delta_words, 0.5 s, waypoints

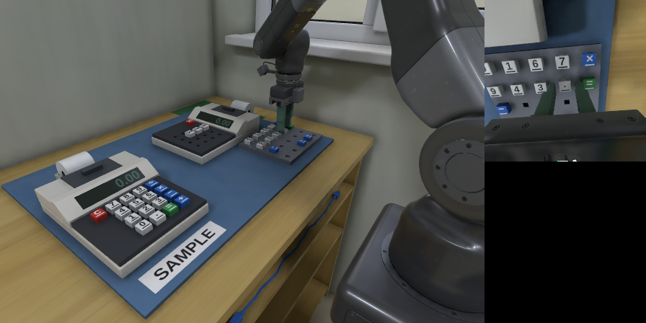R 126 330 785, 0 100 0, 59 0 81, 30. Base. Camera 377, 1 50 86, 100 -1 0

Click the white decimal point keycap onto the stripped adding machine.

R down 8 close 30 B500500500
